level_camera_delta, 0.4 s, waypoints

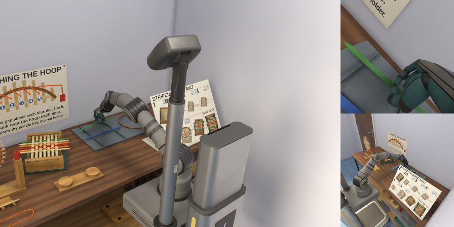R -304 948 1659, 0 100 0, -67 0 74, 0, tips 15 29 91, 16 47 92, 6 37 55. Base. Camera 990, 4 46 89, 100 -8 0

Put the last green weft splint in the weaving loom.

R500495500500500500499t501505498i501495498m499499497 B500500500
